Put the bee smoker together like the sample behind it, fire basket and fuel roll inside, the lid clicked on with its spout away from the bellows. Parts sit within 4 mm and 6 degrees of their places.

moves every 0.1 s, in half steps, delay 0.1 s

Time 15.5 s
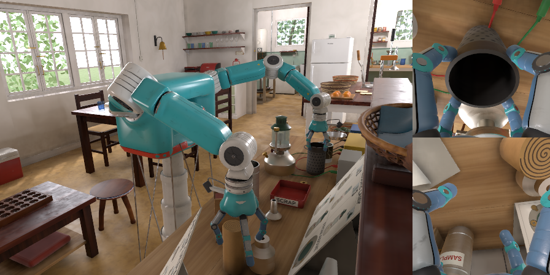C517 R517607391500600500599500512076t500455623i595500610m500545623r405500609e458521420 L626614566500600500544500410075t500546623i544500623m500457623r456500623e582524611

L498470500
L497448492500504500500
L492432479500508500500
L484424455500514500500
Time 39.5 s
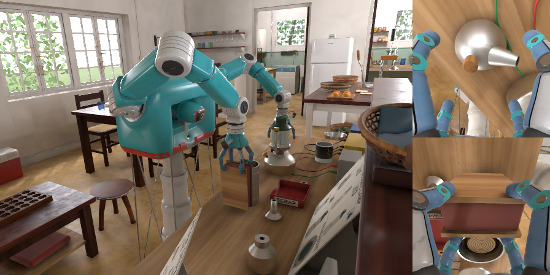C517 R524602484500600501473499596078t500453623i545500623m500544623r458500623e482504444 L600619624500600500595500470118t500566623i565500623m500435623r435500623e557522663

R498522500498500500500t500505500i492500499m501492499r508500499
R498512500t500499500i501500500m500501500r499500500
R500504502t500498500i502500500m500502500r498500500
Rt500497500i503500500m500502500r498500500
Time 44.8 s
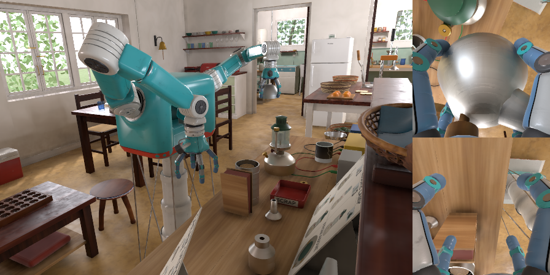C517 R491595459500600500473500596105t500441623i559500623m500559623r441500623e442498425 L576556597500600501412501453095t500556624i553500623m500447623r446500623e551513665

L447508413498580500500e543466435
L449514412500580500500
L451522408500578502500m499534494
L456532404500578502500
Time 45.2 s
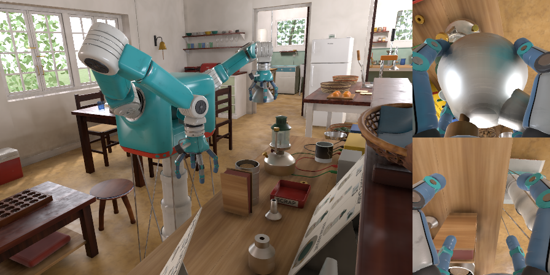C517 R491595459500600500473500596105t500441623i559500623m500559623r441500623e442498425 L564558579501600501401501512095t500556624i553500623m500447623r446500623e561507651

L462538403498576500500
L466542403498572500500m499534494e543498387
L468546403498570500500m499534494e536504383
L472550405500564500500m499534494e530516382
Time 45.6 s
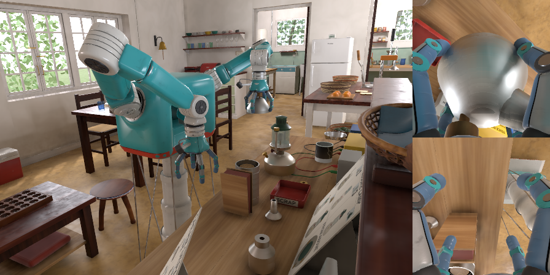C517 R491595459500600500473500596105t500441623i559500623m500559623r441500623e442498425 L555568555500600501427500569095t500556624i553500623m500447623r446500623e574505621

L476554406500560500500m499534494e525530386
L481556410498554500500m499534494e517536393
L485556416498546500500m498534494e508538402
L489544437498532500500m498534494e502532428
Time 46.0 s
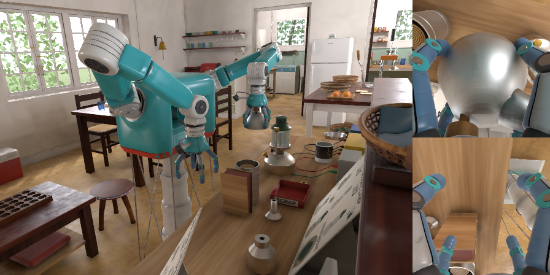C517 R491595459500600500473500596105t500441623i559500623m500559623r441500623e442498425 L551579537500600501459499591095t500556624i553500623m500447623r446500623e578510603

L493530459500520500500m498534494e500522454
L497512482m498534494
L498502496498502500500m498534494
Lm498534494
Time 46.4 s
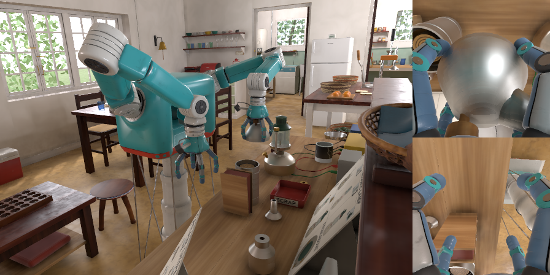C517 R491595459500600500473500596105t500441623i559500623m500559623r441500623e442498425 L549586527500600501475499597095t500556624i553500623m500447623r446500623e578515591

Lm498534494
L496496498m498534494
L486494479m498534494
L472492456m498534494
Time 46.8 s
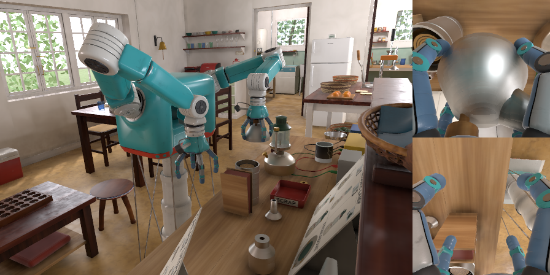C517 R491595459500600500473500596105t500441623i559500623m500559623r441500623e442499425 L549586526500600500475500597095t500556624i553500623m500447623r446500623e578515589

L457500432m498534494
L450514420m498534494
L454536426m498534494r536501494
L465550443m498534494r536501494e473530432
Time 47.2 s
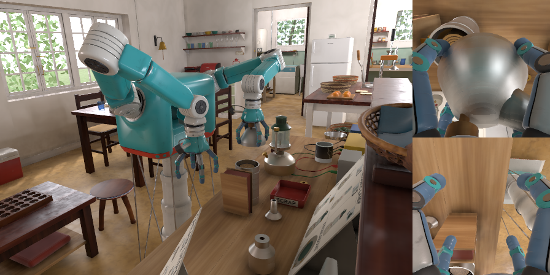C517 R491595459500600500473500596105t500441623i559500623m500559623r441500623e442498425 L540588511500600500475500597095t500556624i553500623m500447623r446500623e573519572

L479548468m498534494r536501494
L489536487m498534494r536501494
L494530496m498534494r536501494
L498528500m498534494r536501494
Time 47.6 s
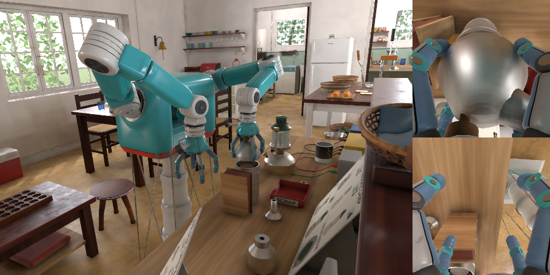C517 R491595459500600500473500596105t500441623i559500623m500559623r441500623e442498425 L536599505500600500475500597095t500556624i553500623m500447623r446500623e570524565

L498524500m498534494r536501494
L500522502m498534494r536501494
L500520502m498534494r536501494
L500518502m498534494r536501494
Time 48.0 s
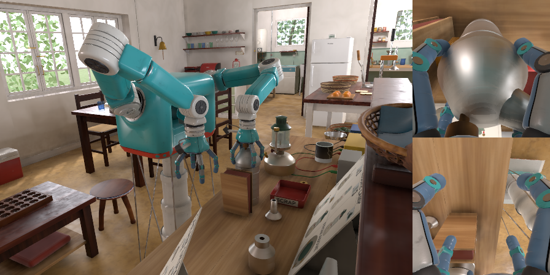C517 R491595459500600500473500596105t500441623i559500623m500559623r441500623e442498425 L536604505500600500475500597095t500556624i553500623m500447623r446500623e570527565

Li465501494m498534494r536501494
L498500502i465501494m497534494r536501494
Li465501494m497534494r536501494
Li465501494m497534494r536501494
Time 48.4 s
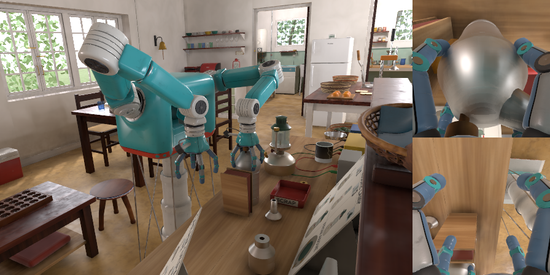C517 R491595459500600500473500596105t500441623i559500623m500559623r441500623e442498425 L536606505500600500475500597095t500556624i553500623m500447623r446500623e570528564

L498498500i465501494m497534494r536501494
L498506500i465501494m497534494r536501494
L500512502i465501494m497534494r536501494
L500516502m497534494r536501494
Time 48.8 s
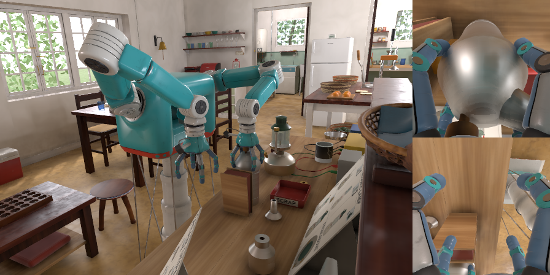C517 R491595459500600500473500596105t500441623i559500623m500559623r441500623e442498425 L536607504500600500475500597095t500556624i553500623m500448623r446500623e570529564

L500522502i466501495m497534494r536501494
L500522502i466501495m497533494r536501494
L500518502
L500504502
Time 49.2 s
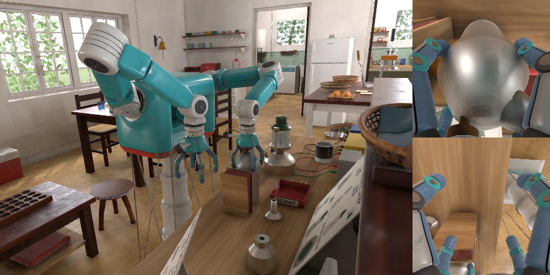C517 R491594459500600500473500596105t500441623i559500623m500559623r441500623e442498425 L536608504500600499475501597095t500556624i553500623m500448623r445500623e570529564

L500490502
L500490502
hold
L498490502
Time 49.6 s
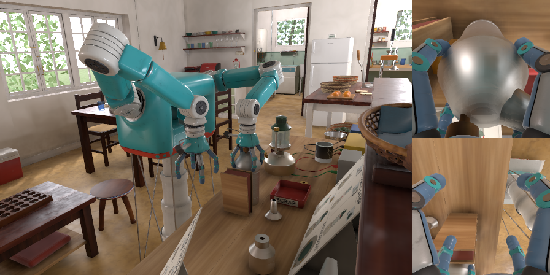C517 R491595459500600500473500596105t500441623i559500623m500559623r441500623e442499425 L536607505500600500475500597095t500556624i553500623m500448623r446500623e571529564

hold
hold
hold
L498496500t500490500i482500499m500518499r518500499
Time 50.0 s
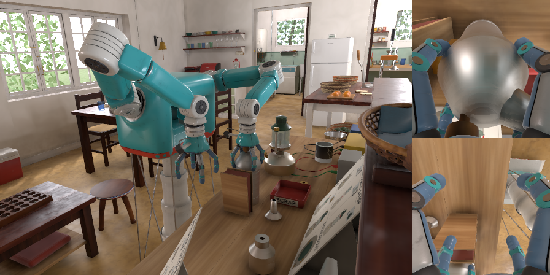C517 R491595459500600500473500596105t500441623i559500623m500559623r441500623e442498425 L536607505500600500475500597095t500556624i553500623m500448623r446500623e571528564

L498498500t500500501i500500501m500500501r500500501
Lt500502500i501500500m500499500r499500500
L498492502t500501500
L498482502t500501500i501500500m500499500r499500500
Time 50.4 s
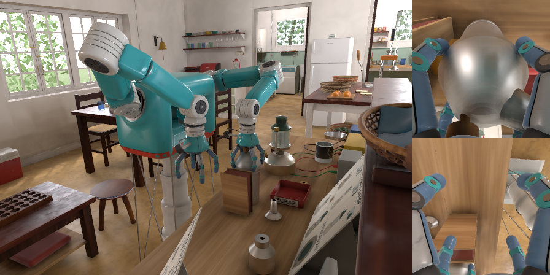C517 R491595459500600500473500596105t500441623i559500623m500559623r441500623e442498425 L536607505500600500475500597099t500559624i555500624m500446623r443500623e571528564

L498472502t500502500i503500500m500497500r499500500
L498464502t500510499i512500500m500487500r489500500
L498454502t500512500i517500500m500482500r485500500
L498432500e493456507
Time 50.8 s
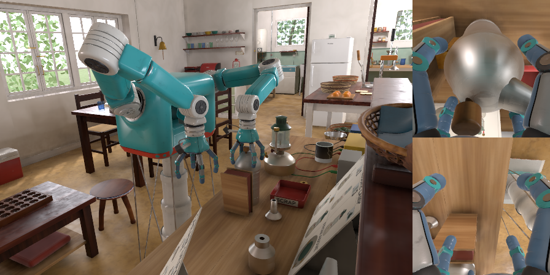C517 R491595459500600500473500596105t500441623i559500623m500559623r441500623e442498425 L536601505500600500475500597113t500565624i562500624m500438624r436500624e570524566

L498412502t500505499i507500499
L500400506
L503398512
L510408531t500501500
